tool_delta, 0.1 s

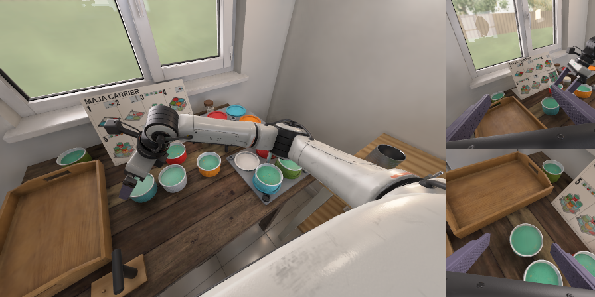R -271 396 268, -57 82 7, 13 0 99, 128. L -444 208 -13, -5 23 97, 100 1 5, 128. Base. Camera 547, 0 72 70, 100 0 0

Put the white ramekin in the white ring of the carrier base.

R500500500500500500500 L500500500500500500500 B504500443
